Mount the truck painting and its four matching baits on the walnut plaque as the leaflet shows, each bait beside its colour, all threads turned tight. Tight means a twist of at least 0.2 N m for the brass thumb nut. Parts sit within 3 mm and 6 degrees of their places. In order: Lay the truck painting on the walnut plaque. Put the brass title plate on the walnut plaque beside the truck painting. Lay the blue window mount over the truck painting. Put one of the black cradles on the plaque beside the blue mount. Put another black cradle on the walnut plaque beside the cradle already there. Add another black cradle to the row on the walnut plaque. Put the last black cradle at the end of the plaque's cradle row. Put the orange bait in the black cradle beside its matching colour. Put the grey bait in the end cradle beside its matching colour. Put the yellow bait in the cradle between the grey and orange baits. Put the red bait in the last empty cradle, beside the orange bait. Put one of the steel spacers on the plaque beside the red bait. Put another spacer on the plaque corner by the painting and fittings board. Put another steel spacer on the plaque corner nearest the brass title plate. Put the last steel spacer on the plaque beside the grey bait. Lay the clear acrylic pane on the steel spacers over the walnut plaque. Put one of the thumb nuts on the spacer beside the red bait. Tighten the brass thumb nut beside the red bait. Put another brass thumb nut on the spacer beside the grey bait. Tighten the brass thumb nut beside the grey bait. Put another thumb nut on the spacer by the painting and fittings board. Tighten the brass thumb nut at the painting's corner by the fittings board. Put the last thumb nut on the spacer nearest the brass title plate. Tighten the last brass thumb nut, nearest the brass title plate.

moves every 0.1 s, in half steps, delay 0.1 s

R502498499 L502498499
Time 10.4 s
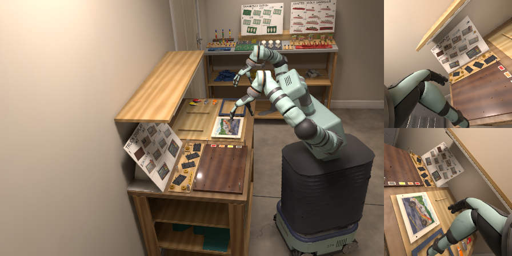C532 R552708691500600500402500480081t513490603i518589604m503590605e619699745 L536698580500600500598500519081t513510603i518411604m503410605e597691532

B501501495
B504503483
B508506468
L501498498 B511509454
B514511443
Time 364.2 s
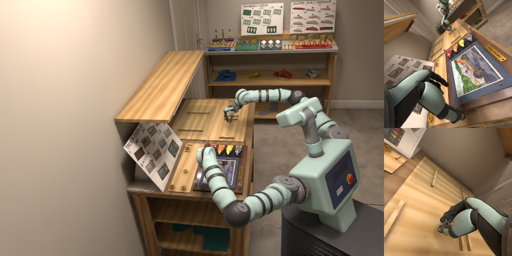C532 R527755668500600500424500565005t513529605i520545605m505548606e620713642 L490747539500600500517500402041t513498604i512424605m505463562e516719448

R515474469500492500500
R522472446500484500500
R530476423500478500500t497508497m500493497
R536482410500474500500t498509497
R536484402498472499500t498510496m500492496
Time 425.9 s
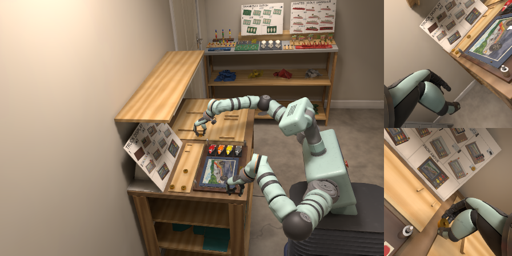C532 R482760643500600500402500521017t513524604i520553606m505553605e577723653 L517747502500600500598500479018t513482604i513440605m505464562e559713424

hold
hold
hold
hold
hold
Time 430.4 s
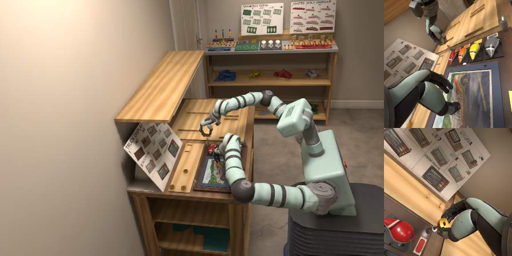C532 R492752629501600500407501538017t513524604i521553606m506553605e581716654 L508757571500600500562500421030t513482604i520440605m505440605e525721478

R503510497 L502496499
R502512499
R502510499
R502506499
hold
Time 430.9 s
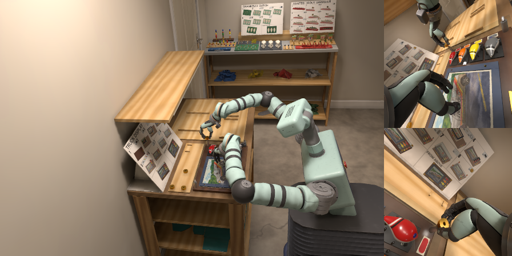C532 R492756629501600500407501538017t512524604i521553606m506553605e581717654 L508757571500600500562500421030t513482604i520440605m505440605e525721478

hold
R501496496
Rt504518495m499493497
Rt503513496i498492497m499495498
Rt501505499i499497499m500498499
Rt500499500i500501500m501501500
Rt500499500i500501500m501502500
Rt500499500i500502500m500502500
Rt500498500i500502500m500503500
Rt501495500i500507500m500506500
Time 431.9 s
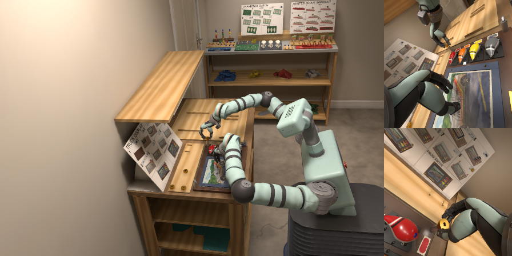C532 R492756629501600500407501538022t512521605i520555605m506556605e581717654 L508757571500600500562500421030t513482604i520440605m505440605e525721478

Ri500506500m500505500
Rt501498500m499503500
hold
Rt500501500
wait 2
L502500499
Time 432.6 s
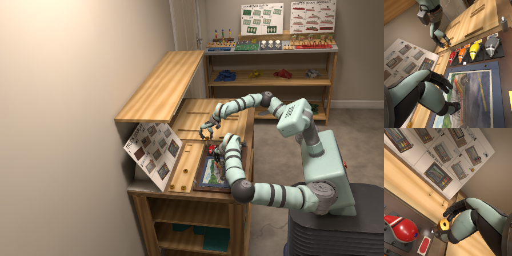C532 R492756629501600500407501538030t513518605i520561605m505560605e581717654 L508757571500600500562500421030t513482604i520440605m505440605e525721478

L502506499
L502510499
L501510496
L501512496
L501514498
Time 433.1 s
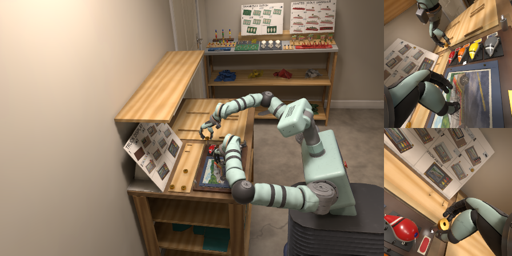C532 R492756629501600500407500538030t513518605i520561605m505560605e581717654 L508758571500600500562500421030t513482604i520439605m505439605e525721478

hold
hold
R509498476499500502500 Lt500500501
R518500459 L501516498m500500501
R514498487 Lt500500501i501500501
R508498523 Lm500499501
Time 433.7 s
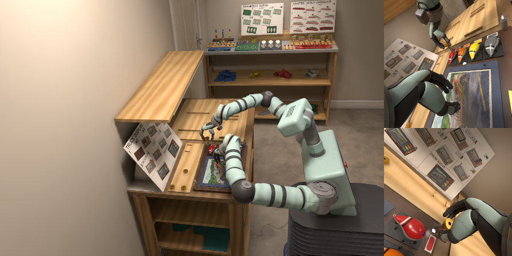C532 R494757625499600500407499537034t513518605i520561605m505568606e581717654 L508758571500600500562500421030t513482604i520439605m505440605e525721478

R516498538m500491498
R521498537m499490498 Lm500499500
R488496528i498494499m499491498
R452496515i497490499m500498500 L502516499
R460498495i499496500m500502501e465500476 Lt499501500
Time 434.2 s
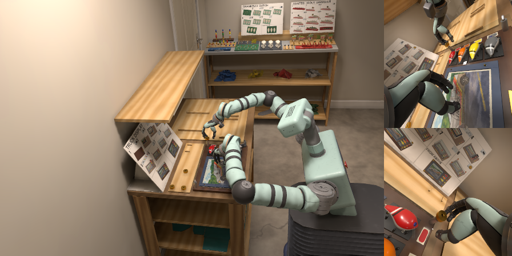C532 R493757632500600500407500537029t513518605i520562605m505558604e581718655 L508758571500600500562500422030t513481605i520440606m505439605e525722478

R488498478
R491496474i500501500 Li500499500
R484496477t504504500i500501500m500501500
R511496468t505506500
R541498464t505508499 Lt501501501i500499500m500501500
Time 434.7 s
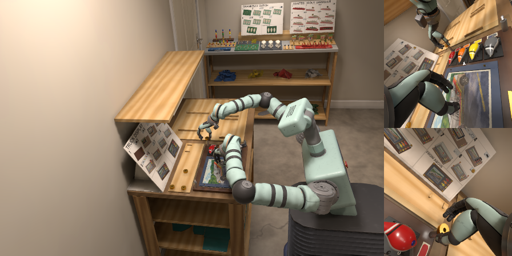C532 R489757627500600500407500537033t511514605i520560605m505560605e579717652 L508758571500600501562500422030t512482604i520440605m505439605e525721478

R535498495t501503500
R515496527t499500500
R518498540m499494499 Lt501502501
R521498537t499499500m499492498
R487498530m499492498
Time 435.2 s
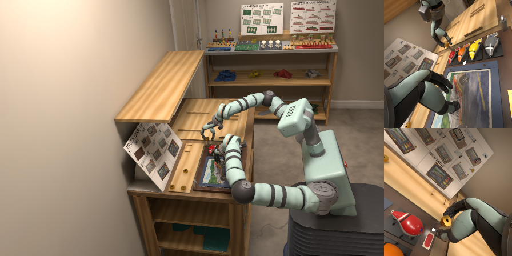C532 R496757630499600500407499537034t513519605i521567606m506563606e585717657 L508758571500600500562500421029t513481605i520439605m505440605e525721478

R452498515i498491499m500498500 L501516498t500503500
R460500493m500501500
R488500478i500499500
R488498476t503503500
R484498477 Lm500499501
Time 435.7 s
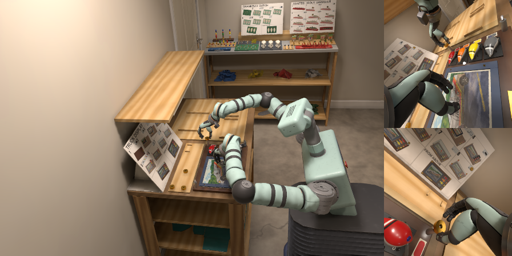C532 R490757630500600500407500537033t509515605i520560605m505560605e579718653 L508758571500600500562500421029t512482604i520440605m505440605e525721478

R511498468t505506500i500501500 Lt502503501
R541498466t505508499 Lm500498500
R535496493t502503500 L501518498
R515498527t499500500m500499500e516500511
R518500540m499494499e523500515 L501516498
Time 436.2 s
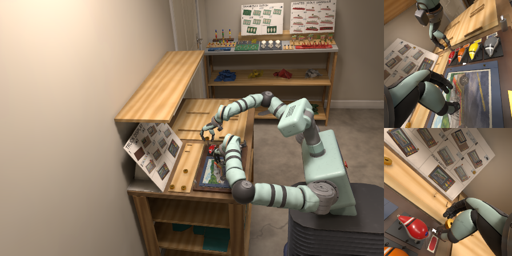C532 R494757625499600500407499537032t514519604i520561605m507567606e582717655 L508758571500600500562500421030t513482604i520439605m505439605e525721478

R521498537m499492499 Lm500499501
R488498528i499494499m499492499 L501516498
R452498515i499491499m500498500
R460498495m500501500
R486498477i500499500 Lt502503501
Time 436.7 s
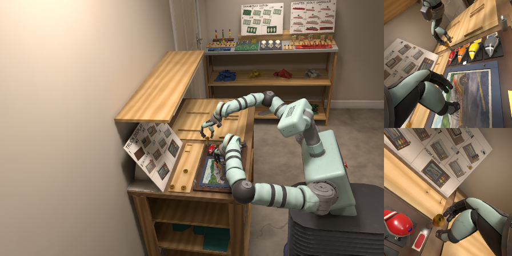C532 R491757633500600500407500537030t512517605i520560605m505559605e580718654 L508758571500600500562500421030t512482604i520440605m505439605e525722478

R489498474i500501500
R484498477t505504500
R511498470 Li501499500
R541500466t505508499
R535498493t501503499
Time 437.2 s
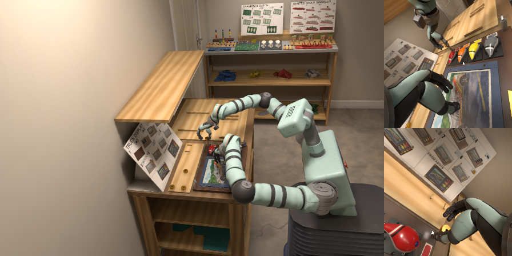C532 R492757625500600500407500537030t513518605i520561605m505561605e580717653 L508758571500600500562500421030t513482605i520439605m505439605e525722478

R515498527t499500500
R516500540m499493499 L501516498
R521498537m498491498 Li499500500
R488498528i498495500m499492498 Lt501504500m500500501
R452498515i498491500m500498500
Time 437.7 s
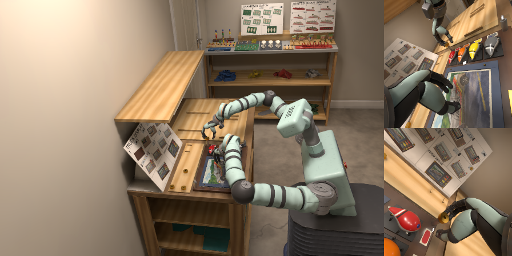C532 R496757631499600500407499537032t513518605i521566606m505560605e584718657 L508758571500600500562500421030t513482605i520439605m505439605e525722478

R460500495m500501501
R486500477i500499500m500502501e482496484
R488498476 Lt502503501
R484498477t505504500
R511498468 L501518496
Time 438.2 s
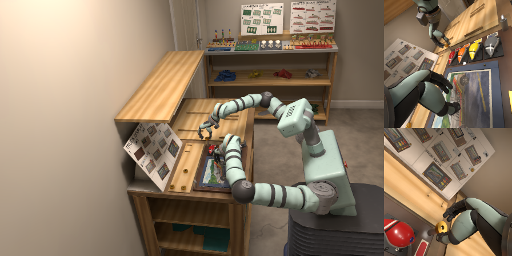C532 R489757629500600500407500537035t509513605i520560606m505560605e578717652 L508758571499600500562500421030t512482604i520439605m505440605e525722478

R541498464t505508499 Lt502503501m501498500
R535498493t501503500
R515498527t499500500
R516500540m499493498 Li500501501m500499501
R521500537t499499500m499491498
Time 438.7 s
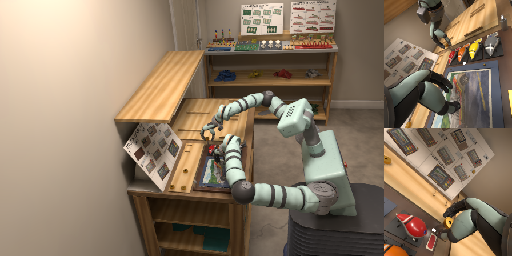C532 R495757628499600500407499537033t513519605i521563606m506567607e584717656 L508758571500600500562500421030t514481604i520439605m506439605e525721478

R487500530m500491498 Lm499499501
R451500517i498490499m500497500 L502518499t500503501i500501500
R460500495m500501500
R486498477i500499500
R488498476i500501500m500502500 Li501500500
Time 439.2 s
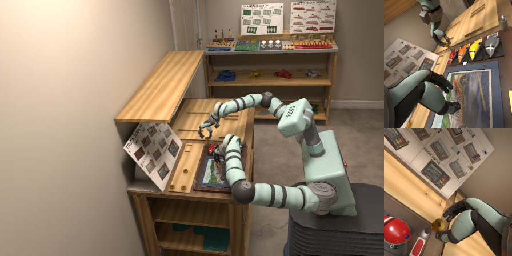C532 R490757632500600500407500538031t509515605i520559605m505559605e580718654 L508758571500600500562500422030t513482605i520440606m505439605e525722478

R484498477t504504500
R511498468t505506499
R541500466t505508499e515488506 Lm501500500
R535498495t501502500e520494512 Lt501504501
R515498527e518498511 L501516498
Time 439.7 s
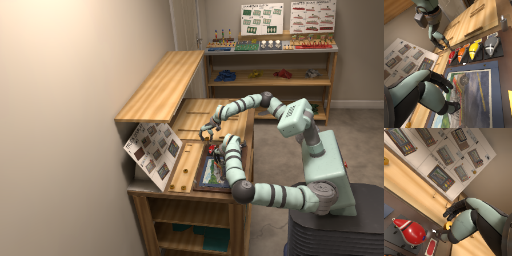C532 R494757624499600500407499537031t514519604i520560605m506565606e581716654 L508758571500600500562500421030t513482605i521440606m506439605e525721478

R516500540m499493499e520506516
R521498537t499499500m499491499e524506517 Lm499500500
R487500530m499492498 Lt500504500i499499499
R450498515i498490499m500498499
R460500493i499496499m500501500
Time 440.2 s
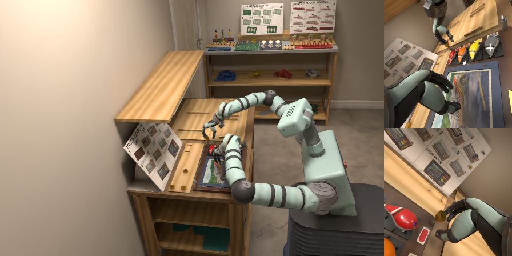C532 R493757633500600500407500537029t513518605i520562605m505559605e582717655 L508758571500600500562500421030t512482605i520440605m505439605e525721478

R488500478i500499500 L499518496
R488498476i500501500 Lt501502500i500499500
R477498479t504504500 Lt501497500i500500501m500501500
R481498486 Lt501497500
Rt505509499 Li500501500
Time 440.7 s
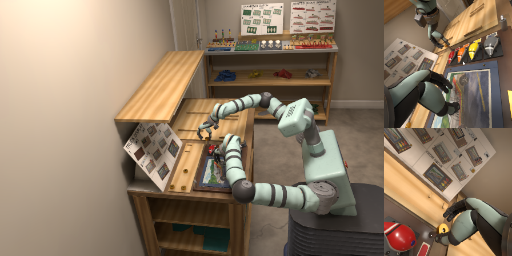C532 R488757628500600500407500537035t511512605i520560605m505560605e577717652 L508758571500600500562500421030t512482604i520439605m505439605e525722478

R496500501t503509499 Lt501497500
Rt501509499
R502500499 Lm500501500
R528500481t498505499
R550498470t497503499
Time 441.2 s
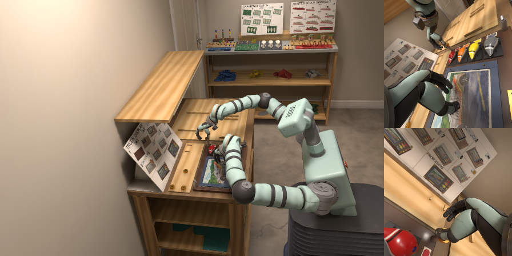C532 R489757627500600500407500538026t515521604i520560605m505560605e578717652 L508758571500600500562500421029t513481604i520439605m505441605e525722478

R537498496t498498500 L501518498
R513500527t499495501
R516500540
R521498537m499491498
R488500528m499492498
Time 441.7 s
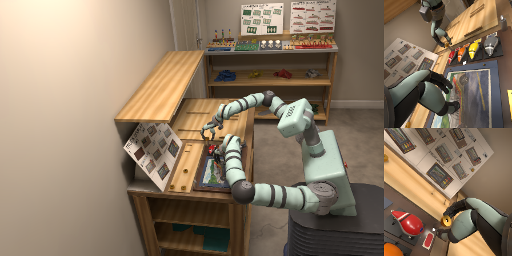C532 R496757630499600500407499537034t513519604i521567606m506563606e585717657 L508758571500600500562500421028t513481604i520439605m505441605e525721478

R450500515i498491500m500498500
R460500495m500501501
R488500478i500499500m500502501
R489498474
R482498476t503504500i501501500m500501500e481494480
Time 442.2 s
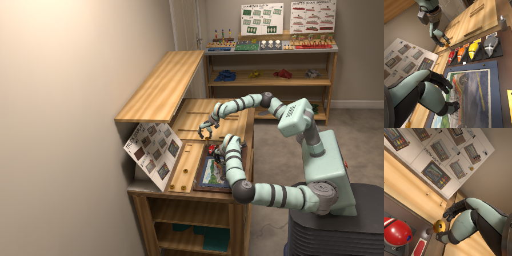C532 R490757630500600500407500537032t510515605i520559605m505560605e579718653 L508758571500600500562500421028t512481604i520439605m505441605e525722478

R509500469t504506500
R541500466t504508499i500501500
R535498493t501503500
R515498527t499500500
R518500540t499498500m499494498
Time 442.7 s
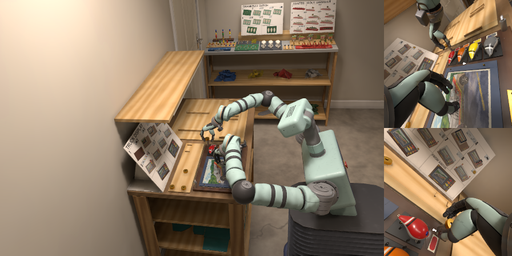C532 R494757625499600500407499537032t514520605i520561605m507567607e582716655 L508758571500600500562500421028t513481604i520439605m505441605e525722478

R521500537m498491498
R486500529i499494499m499492498
R449498517i498490499m500498500
R460500495m500501500
R488500478i500499500
